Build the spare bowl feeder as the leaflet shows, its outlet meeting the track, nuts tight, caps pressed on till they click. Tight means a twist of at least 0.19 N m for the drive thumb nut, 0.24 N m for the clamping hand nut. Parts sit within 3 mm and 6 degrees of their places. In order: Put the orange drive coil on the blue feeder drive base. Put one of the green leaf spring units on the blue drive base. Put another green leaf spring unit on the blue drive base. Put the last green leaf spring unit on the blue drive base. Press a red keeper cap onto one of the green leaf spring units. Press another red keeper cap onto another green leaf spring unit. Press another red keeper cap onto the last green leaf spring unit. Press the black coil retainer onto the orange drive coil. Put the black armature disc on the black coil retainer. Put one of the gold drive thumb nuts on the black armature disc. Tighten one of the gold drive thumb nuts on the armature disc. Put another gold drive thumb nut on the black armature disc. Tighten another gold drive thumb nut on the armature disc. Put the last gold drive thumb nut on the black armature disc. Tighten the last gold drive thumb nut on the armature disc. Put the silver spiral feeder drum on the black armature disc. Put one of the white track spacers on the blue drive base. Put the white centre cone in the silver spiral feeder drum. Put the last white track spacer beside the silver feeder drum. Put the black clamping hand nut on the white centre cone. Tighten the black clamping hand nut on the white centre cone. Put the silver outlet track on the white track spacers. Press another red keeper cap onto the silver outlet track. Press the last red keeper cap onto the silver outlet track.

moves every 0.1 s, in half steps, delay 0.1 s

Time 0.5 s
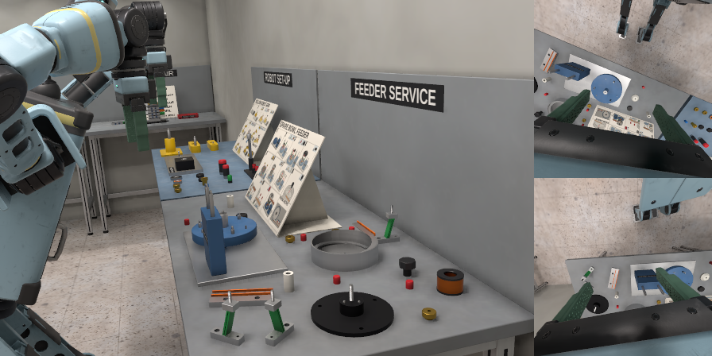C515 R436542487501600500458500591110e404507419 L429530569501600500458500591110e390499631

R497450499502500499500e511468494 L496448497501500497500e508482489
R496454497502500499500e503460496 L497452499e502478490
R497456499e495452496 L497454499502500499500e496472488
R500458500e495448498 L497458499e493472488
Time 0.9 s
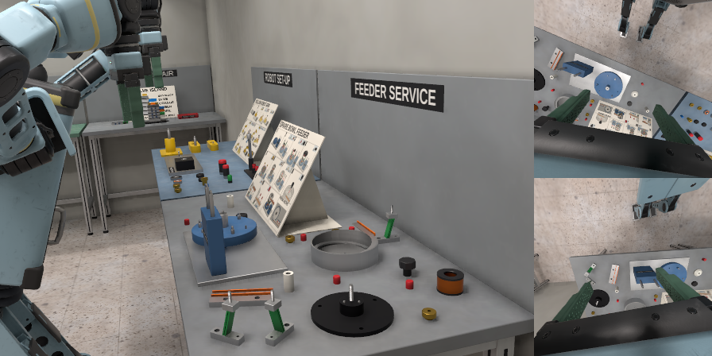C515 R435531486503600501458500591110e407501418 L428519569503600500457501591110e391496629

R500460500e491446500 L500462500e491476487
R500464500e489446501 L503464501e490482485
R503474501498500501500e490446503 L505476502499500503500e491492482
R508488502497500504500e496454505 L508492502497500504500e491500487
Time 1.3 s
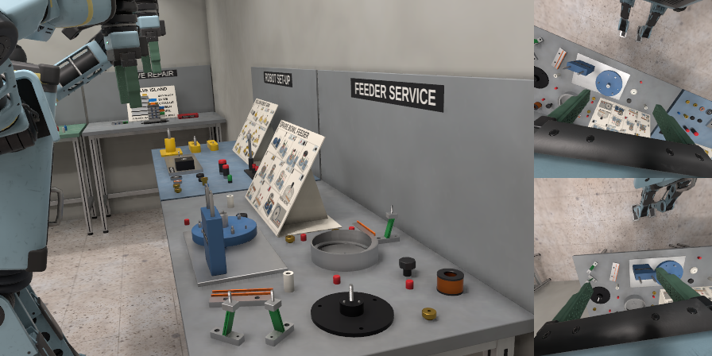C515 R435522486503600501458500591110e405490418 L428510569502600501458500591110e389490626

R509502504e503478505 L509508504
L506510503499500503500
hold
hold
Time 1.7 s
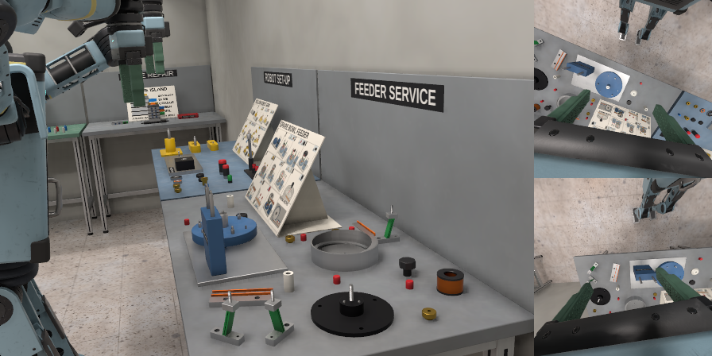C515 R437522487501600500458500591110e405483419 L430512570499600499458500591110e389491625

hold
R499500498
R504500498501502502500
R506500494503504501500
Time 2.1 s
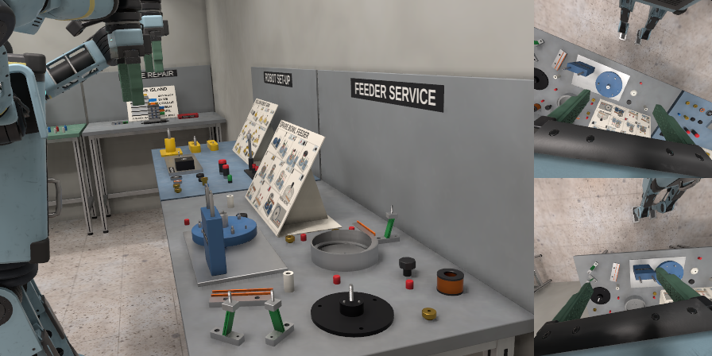C515 R436522487501600500458500591110e405484419 L429511569500600500458500591110e389491624

R510500490504508500500
R516500487506512499500e493514488
R521502484509514500500e494520485
R525506480512518501500e494530480
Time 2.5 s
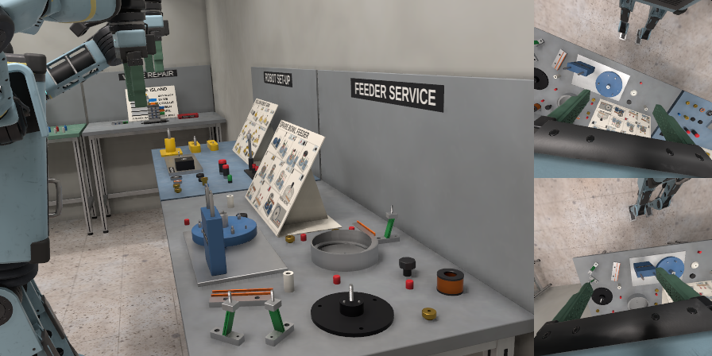C515 R439522485501600504464496593110e404486417 L429511569500600500458500591110e389491624

R530508475513520500500e494534480
R535512472514522501500e496540480
R537516471515524503500e499544480
R540524472515526503500e504550482
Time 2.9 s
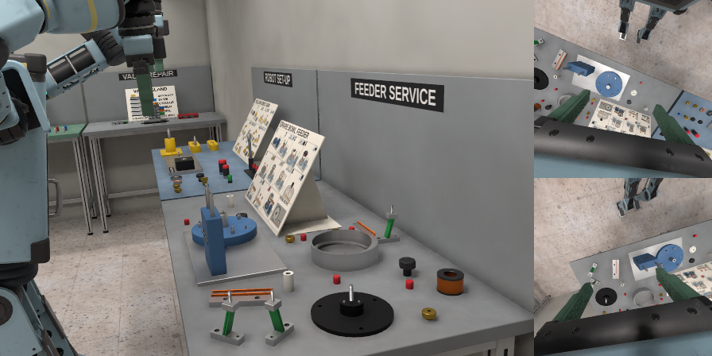C515 R446524480501599515479486597110e403494413 L429511569500600500458500591110e389491624

R542528473516528505500e507558483
R545534474517526507500e509558486
R548544479516526509500e513560491
R549548485516526509500e519562497
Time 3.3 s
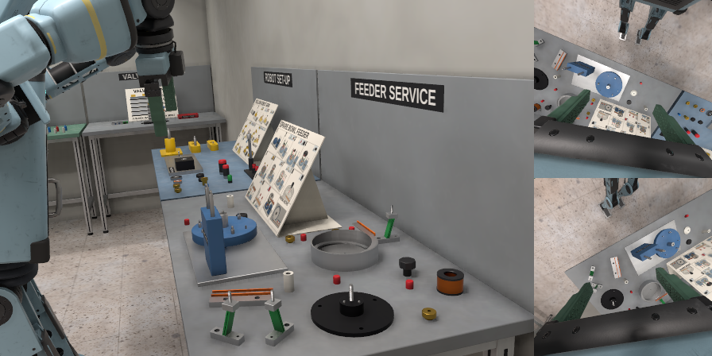C515 R456531474500596527499473596110e405506409 L429511569500600500458500591110e389491624

R549554490513524511500e526564502
R549558499511522512500e532564508
R549562508509522513500e533564514
R548568518507520514500e539560522
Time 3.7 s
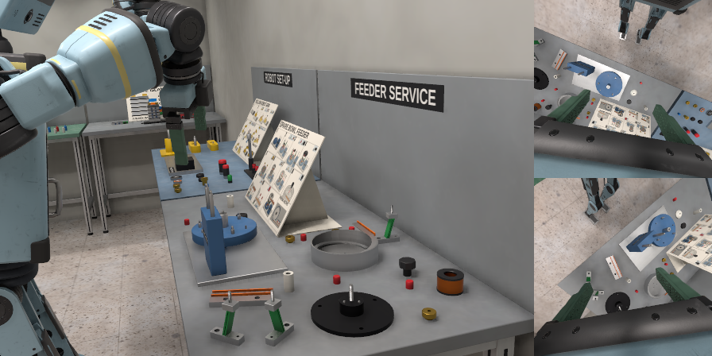C515 R467543473497593537519464591110e410520410 L429510569500600500458500591110e388490624

R547568529506516515500e541552526
R548562540502514512500e548544536
R542578550497510515500e557546544
R542558553496508509500e550530544
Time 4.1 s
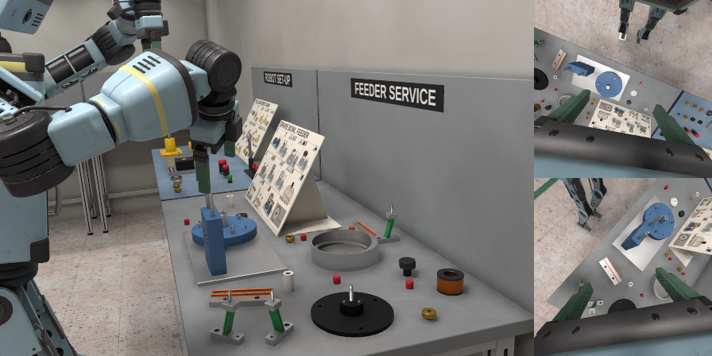C515 R476558480491591541533464587110e420532416 L429511569500600500458500591110e388490624

R538556555493508508500e550524548
R534550556490506507500e552516552
R534544559487504505500e551508554
R533538557483504502500e548500556
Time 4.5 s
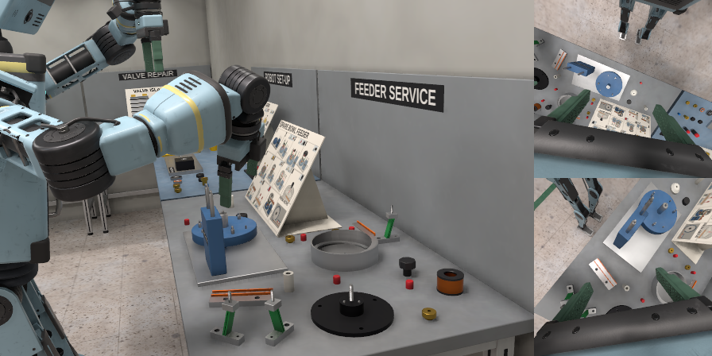C515 R485569492487592536540472587110e431537426 L429511569500600500458500591110e388490624

R531528554482504500500e543492556
R528524549483502498500e540488554 L500500500
R528520544482502496500e536486551
R528512540481502494500e532482548
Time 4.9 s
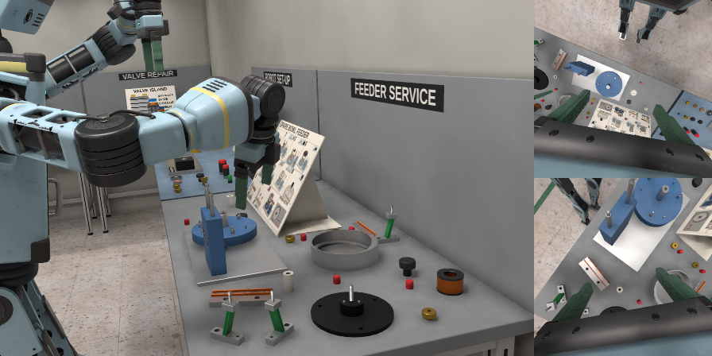C515 R491575503487596524542483589110e440536439 L429511569500600500458500591110e388490624

R525506534482502491500e526478545
R523502526482502491500e522478541
R523498522484502491500e520478537
R521500518485502492500e514482531
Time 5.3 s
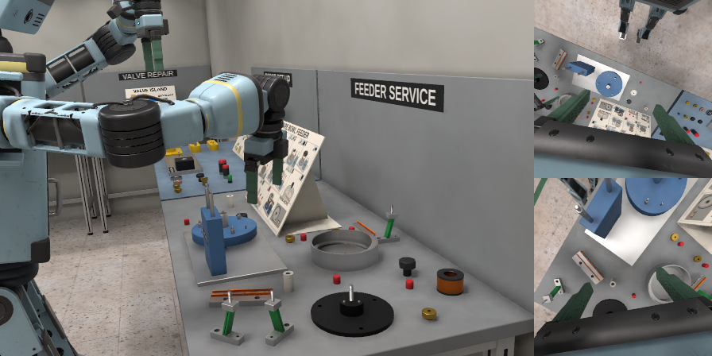C515 R497576510493599510543493590110e446532449 L429510569500600500458500591110e388490624

R519496515487502493500e512482527
R515494510490500494500e509482520
R510496506492500493500e506488515
R509496504e503492510
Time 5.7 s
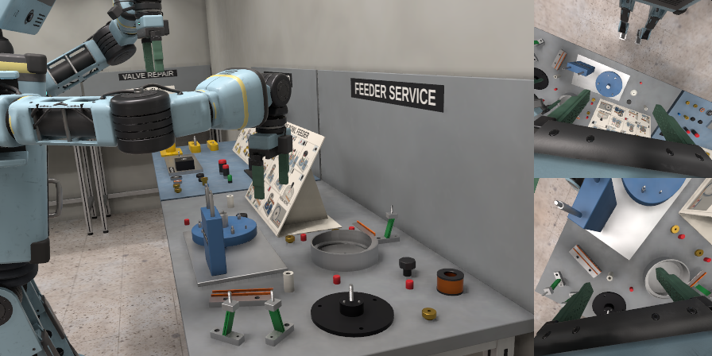C515 R500575513498600502543499590110e449528455 L429511569500600500458500591110e388490624

hold
R501502502498500501500
hold
hold
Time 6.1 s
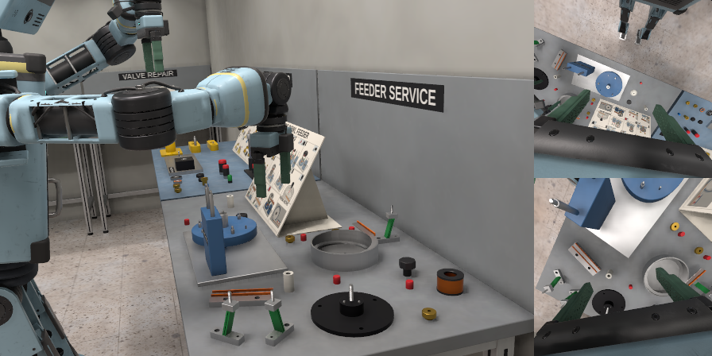C515 R501575514499600500543500590110e450527457 L429511569500600500458500591110e388490624

hold
R501504497502502499460 L497504506500500500460
R505512497 L491510514500500500460e491498521
R512528496499502498500 L483520532500498500460e476490544
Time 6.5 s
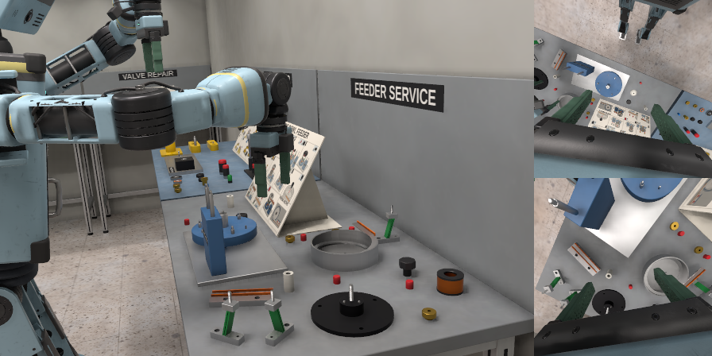C515 R501575513500600500544500590096e450527457 L429511570500600500457500591096e388490625

R520542496499504498500 L472530549500498500460e462484565
R526558493500506500500 L462544570500496500460e445484584
R531568490500508500500 L455550581500496500471e432484590
R533570489499508498500 L450552585500496500500e431502591
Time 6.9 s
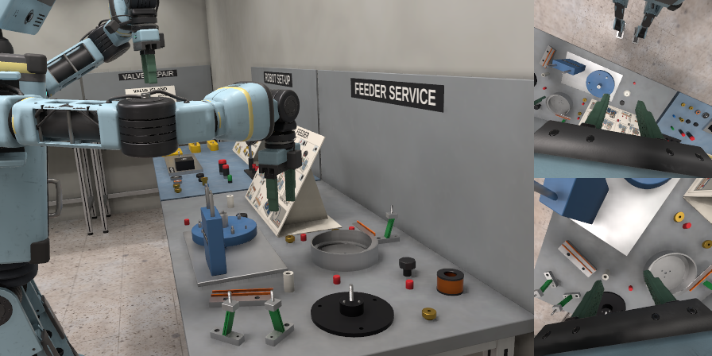C515 R506586512500600500547500588070e450530459 L422519582501600500455500590039e380488638

R528574489500508500500 L449558588499496503500e439528589
R526558493502506499500 L449556588498496501500
R518548495499504498500 L451558587500496500500
R510528497499502498500 L449556588501494502500
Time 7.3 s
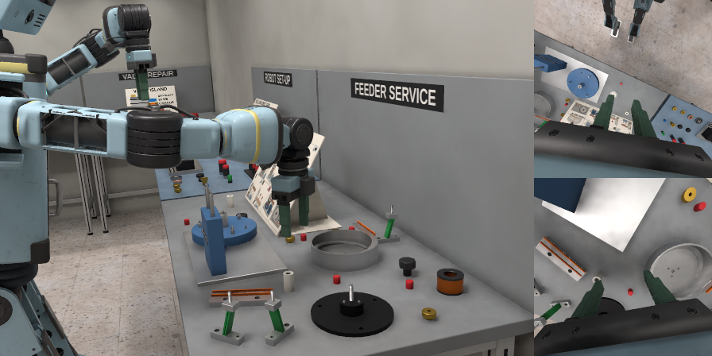C515 R512600510500600500552500586070e451536463 L411532600501600499453501588031e366492657

R504514498 L449556588501494502500
L449556588500496500500
L451556587500496500500e411544550
R500500500 L451556587501496502500e407542542
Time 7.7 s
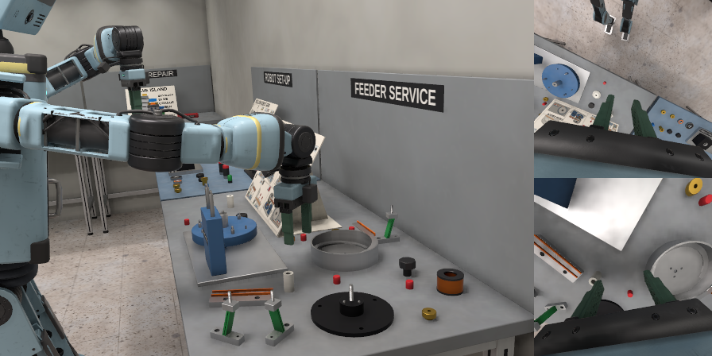C515 R513602510500600500552500585070e451538465 L400544619501600500450501586031e349503671

L451556587501496502500e403540535
L451560587501496502500
L450556585500496500500
L451554583500496500500
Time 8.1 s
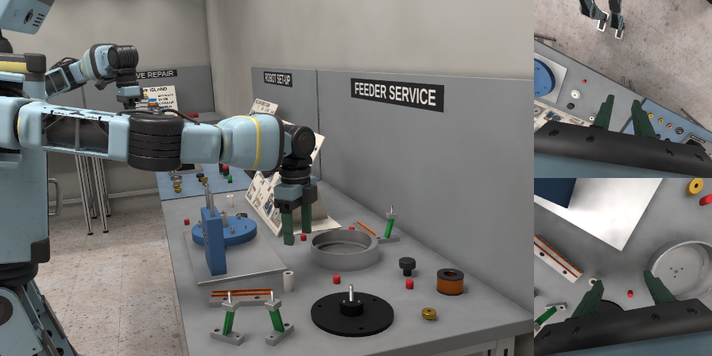C515 R513603510500600500552500585070e451538465 L389556638500600500447500585031e328512679

L455554578500494500500
L466548563
L475538547
L485524528502498499500
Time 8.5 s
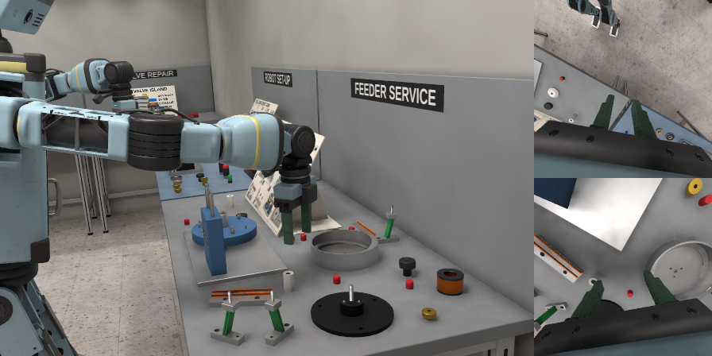C515 R513602510501600500552500585070e451538465 L380567653500600499445501583031e309520680

L493514513
hold
hold
hold
B503499499
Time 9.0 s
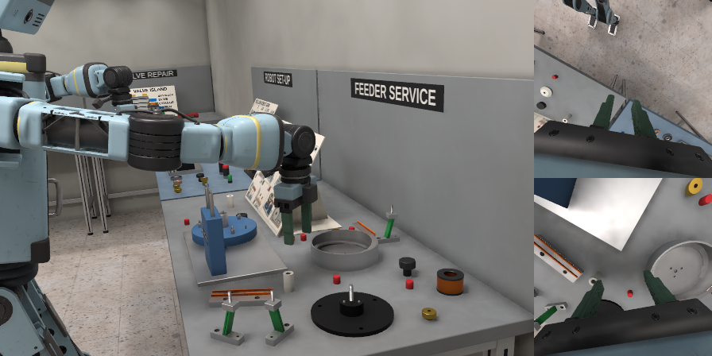C515 R513602510501600500552500585070e451538465 L378570655500600500444500583031e305521680

B510497497
B521493494
B532489490
B542486487
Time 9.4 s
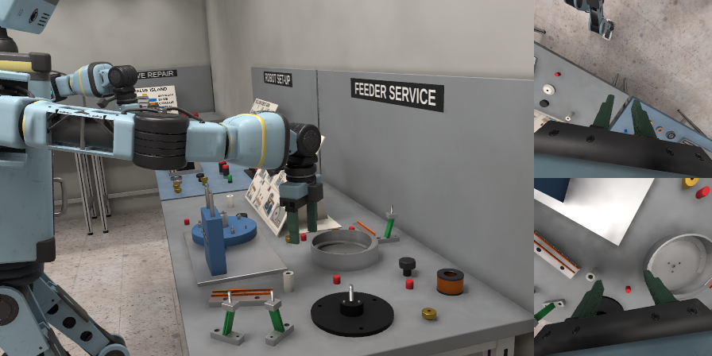C515 R518602509501600500553499585070e455538465 L385569655501600500445501584031e311521681

B551483484
B557481483
B561480481
B562479481
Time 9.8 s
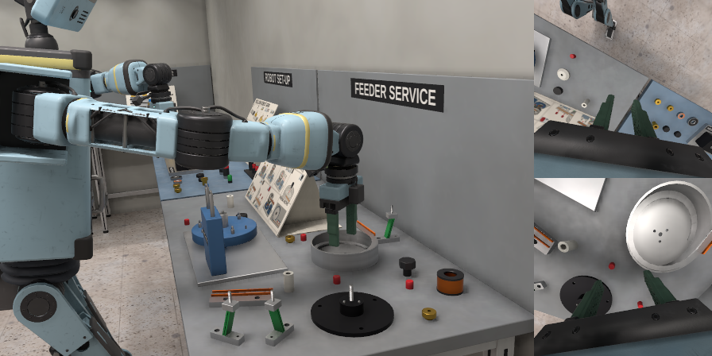C515 R541602503501600500557499582070e473538462 L414570656501600500449500586031e339521684

B563479480
B560479481
B557480482
B550483485
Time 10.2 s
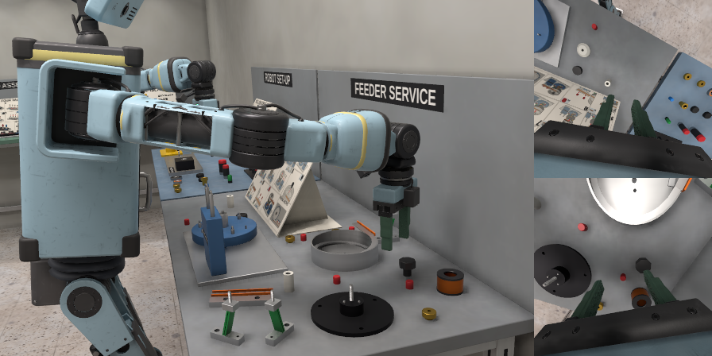C515 R567603494500600500562500578070e496538457 L450570654500600500454500589031e376521687

B543486487
B534489489
B524492492
B513496496
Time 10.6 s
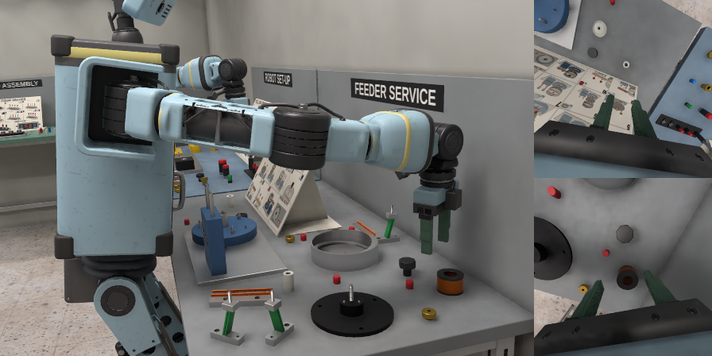C515 R583603487500600500565500576070e513538453 L473570652500600500458500591031e402521687

hold
hold
hold
hold
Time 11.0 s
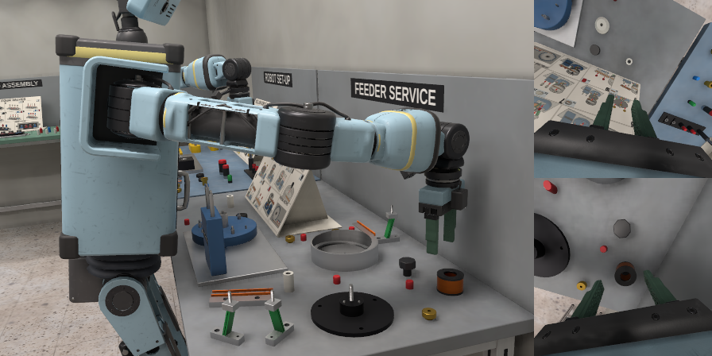C515 R584602487501600500565500576070e516538452 L474570652500600500458500591031e407521687

hold
hold
hold
hold
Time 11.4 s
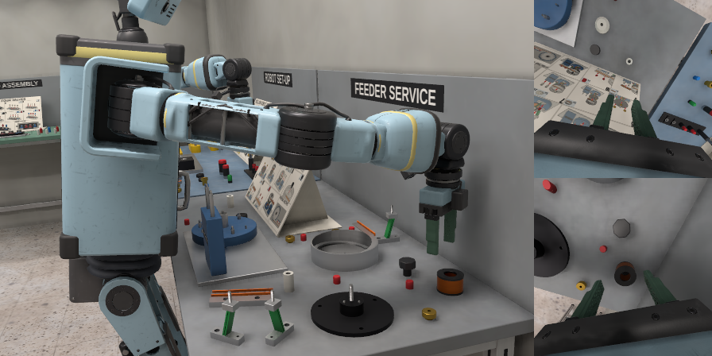C515 R585603487500600500565500576070e516538452 L474570652500600500458500591031e406521687

R501504497
R503510494500502500500
R504522491500504500500
R507530487500504500500
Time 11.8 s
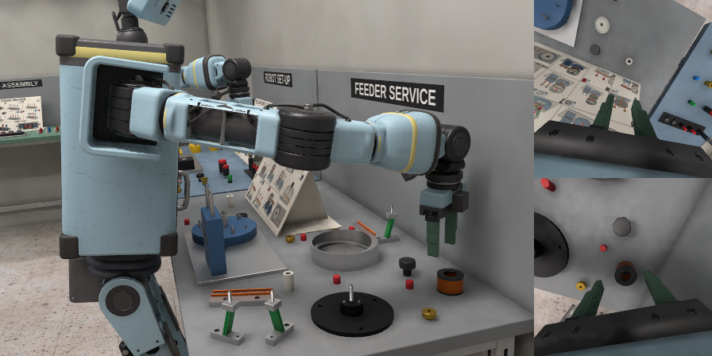C515 R585604486501600500566500575070e516539452 L474570652500600500458500591031e407521687

R506534486500504500500
R505530488500504500500
R504522491
R503512496
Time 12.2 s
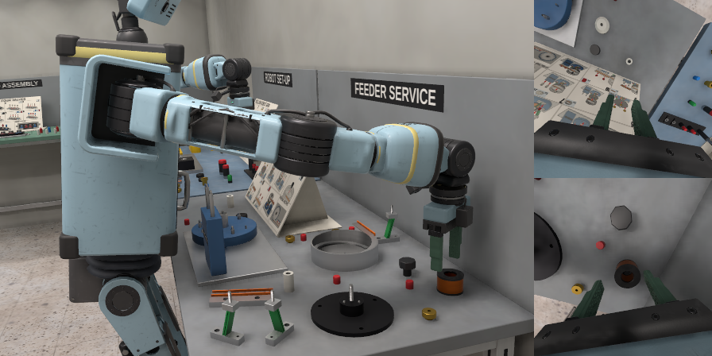C515 R586611483500600500568500573070e516542454 L474570652500600500458500591031e407521687

hold
hold
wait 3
R504502500
R509506500
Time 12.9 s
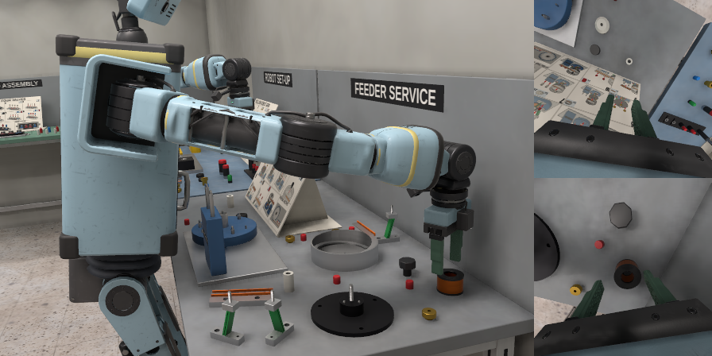C515 R586612483500600500568500573070e516542455 L474570652500600500458500591031e407521687

R510520502
R510536502
R507544501
R503540501
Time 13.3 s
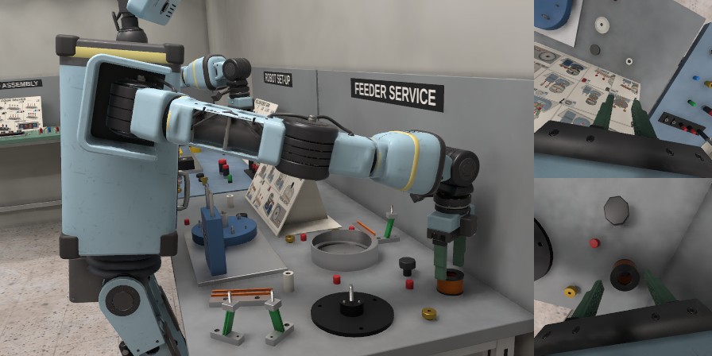C515 R588616483500600500568500573070e517545459 L474570652500600500458500591031e407521687

R500528500500500500500
R499514498
R500504500
hold
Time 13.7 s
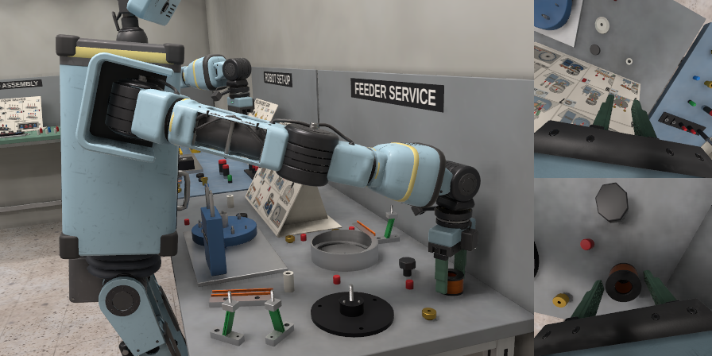C515 R589622483500600500568500573070e517548463 L474570652500600500458500591031e407521687

R500500500500500500460
R500500500500500500460
R500500500500500500460
R500500500498500501460
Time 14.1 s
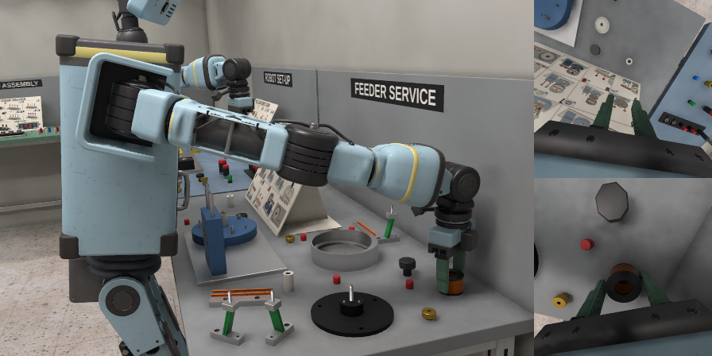C515 R589622483500600500568500573052e517548463 L474570652500600500458500591031e407521687

R500500500500500500490
R500500500500500500490
R500500500500500500490
hold
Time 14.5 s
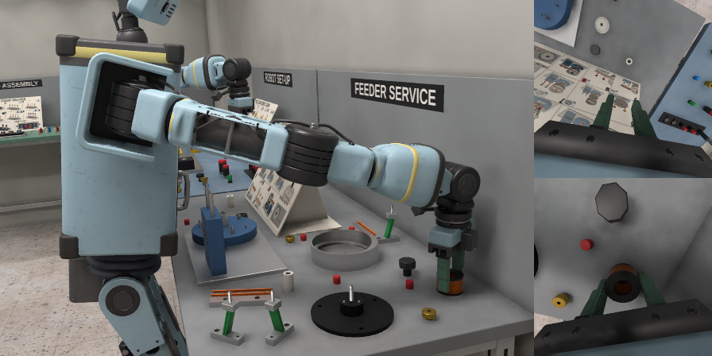C515 R589622483500600500568500573052e517548463 L474570652500600500458500591031e407521687

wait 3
R500496500
R498488501
R490474507
R479460516
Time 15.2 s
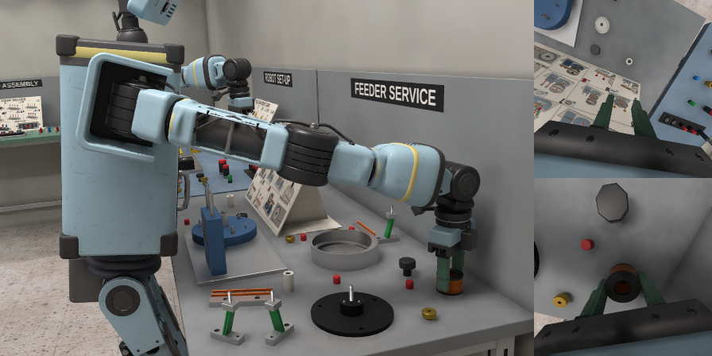C515 R589621483500600500568500573052e517547462 L474570652500600500458500591031e407521687

R459448529
R441444543
R424450554
R413458562
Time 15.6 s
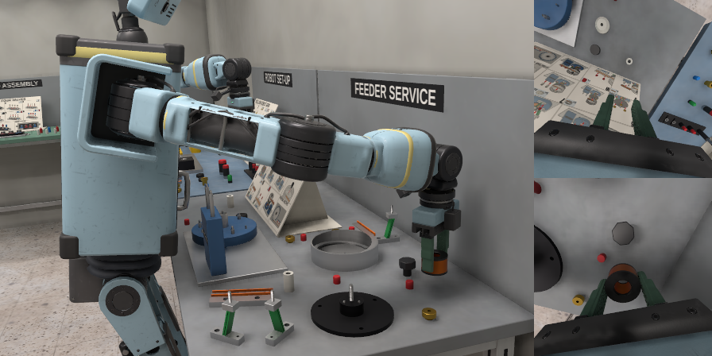C515 R580612489501600500568500573052e515542451 L474570651500600500458500591031e406521687

R404470567
R401478569
R400482571
R398484572
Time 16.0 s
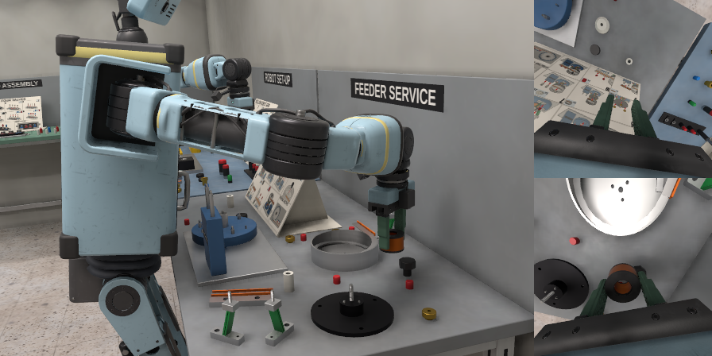C515 R560605502501600500568500573052e511540444 L474570652500600500458500591031e406521687

R396486573
R396486573
R398484572e516502530
R399484574e519502540
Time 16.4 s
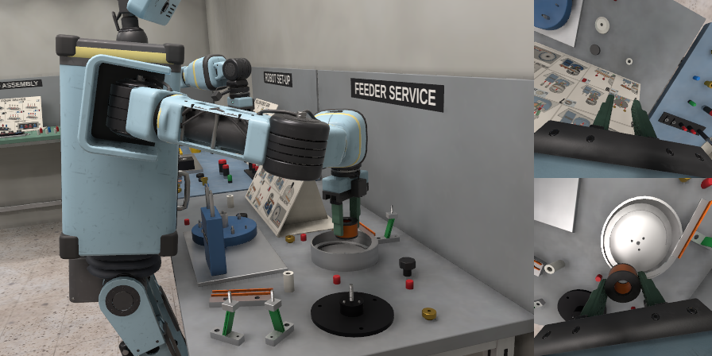C515 R538602517500600500568500573052e512541445 L474570652500600500458500591031e407521687

R399484574e520506551
R396484573e523510560
R395486571501500502500e523512569
R398486572
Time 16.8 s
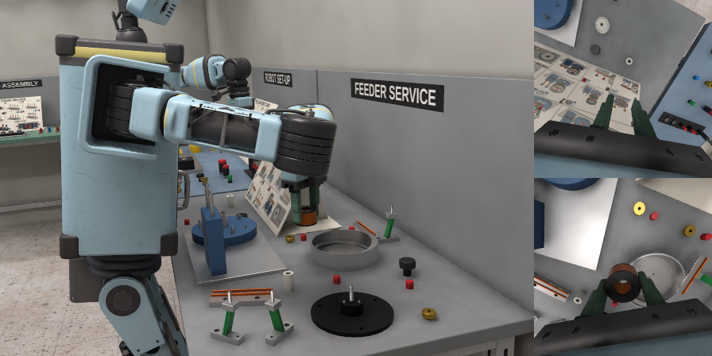C515 R516599532500600500568500573052e516542456 L474570652500600500458500591031e407521687

R401482573
R398484572
R397484570
R397486570
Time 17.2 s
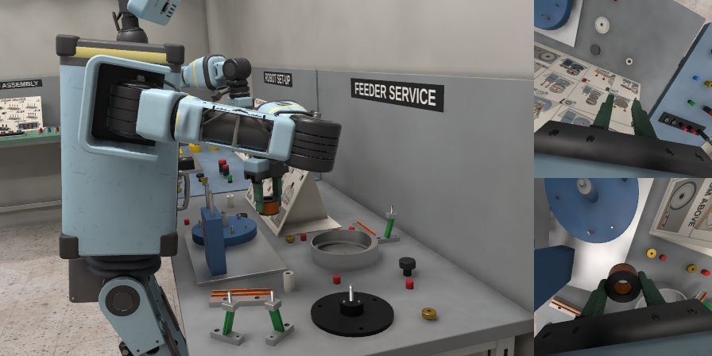C515 R494596547500600500568500573052e520545475 L474570652500600500458500591031e407521687

R402488568
R409488564
R426492553
R445498538
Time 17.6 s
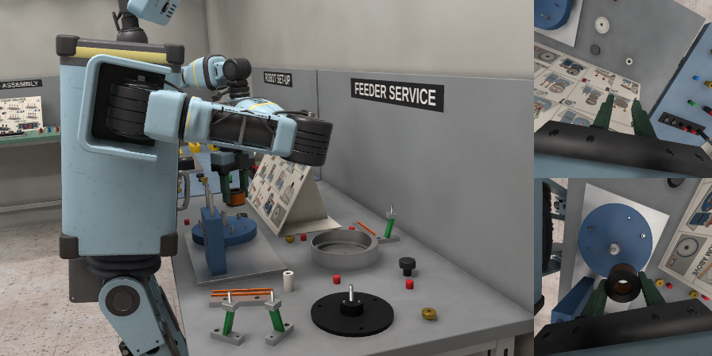C515 R473594562500600500568500573052e518547500 L474570652500600500458500591031e407522687

R468502521
R487504509
hold
hold
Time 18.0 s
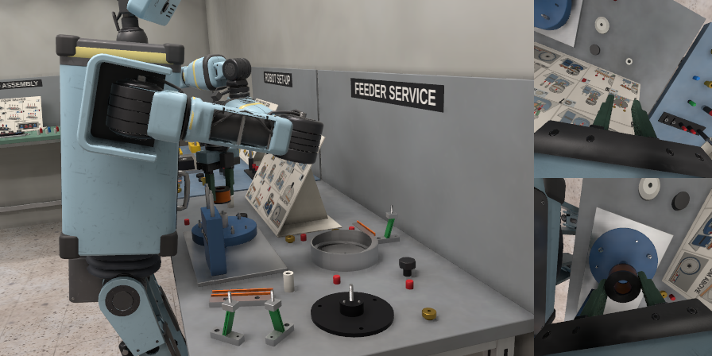C515 R465595567500600500568500573052e515549509 L474570652500600500458500591031e407522687

hold
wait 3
R500502500
R500506500
R501508497
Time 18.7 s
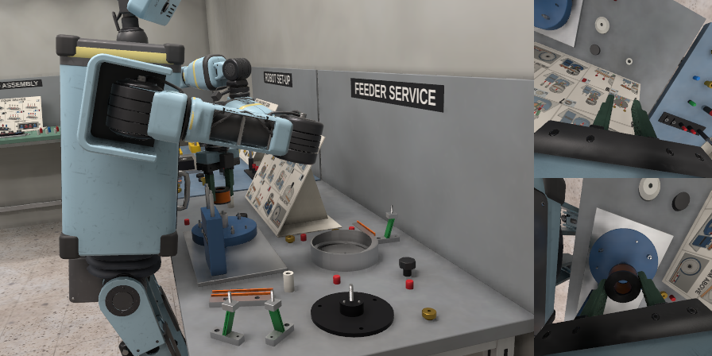C515 R465595567500600500568500573052e515549509 L474570652500600500458500591031e407522687

R501508497
R501510497
R502510499
R502510499
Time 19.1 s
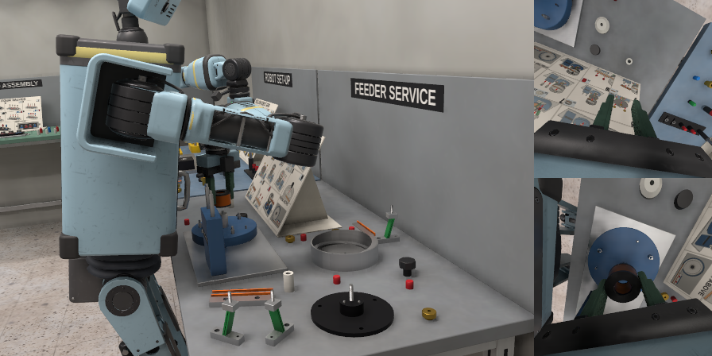C515 R465597567500600500568500573052e515550508 L474570652500600500458500591031e407522687

R502510499
R500510500
R500510500
R500510500
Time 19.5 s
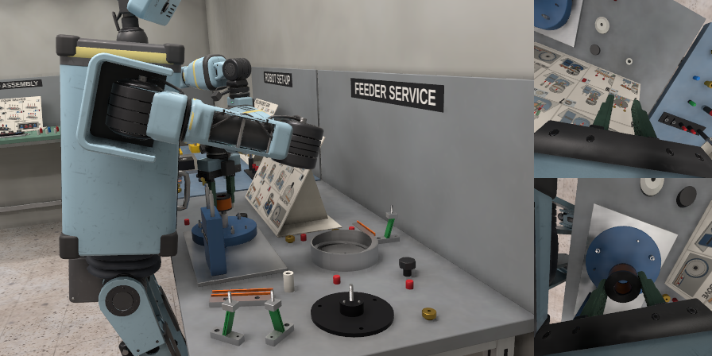C515 R465600566500600500568500573052e514551508 L474570652500600500458500591031e407522687

R500510500
R500510500
R499510498
R500508500
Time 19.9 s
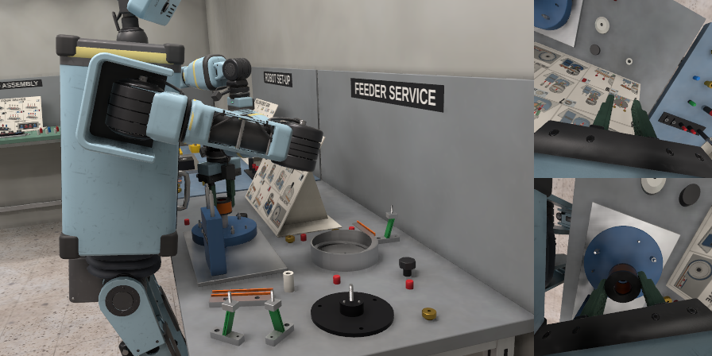C515 R465602567500600500568500573052e514552507 L474570652500600500458500591031e407522687

R500508500
R500510500
R500510500
R500510500
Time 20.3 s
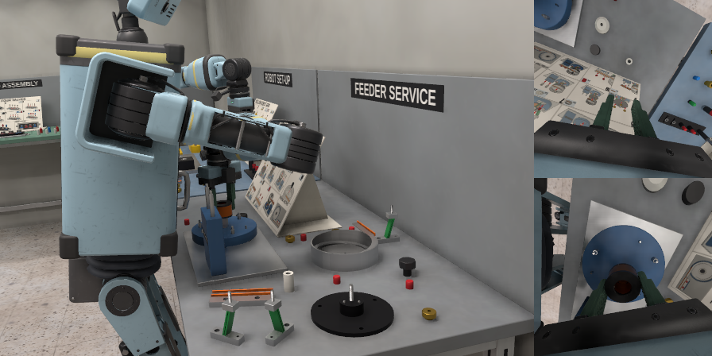C515 R465605566500600500568500573052e514554507 L474570652500600500458500591031e407522687

R500510500
R500510500
R500510500
R500510500
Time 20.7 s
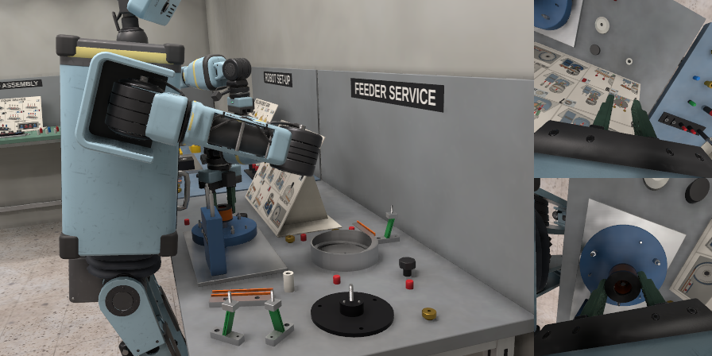C515 R465607566500600500568500573052e513555507 L474570652500600500458500591031e407522687

R499510498
R499510498
R500510500
R500510500
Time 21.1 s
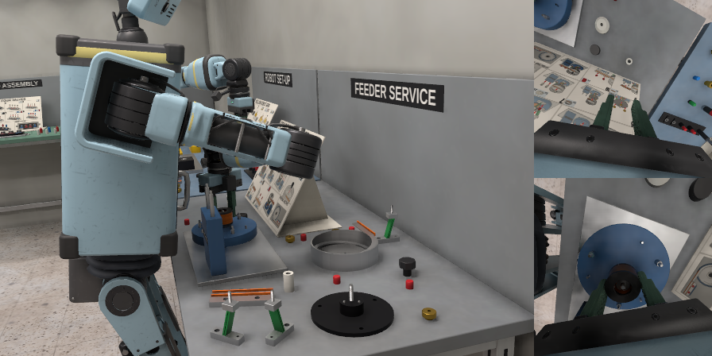C515 R465610566500600500568500573052e513556506 L474570652500600500458500591031e407522687

R500508500
R500506500
hold
hold
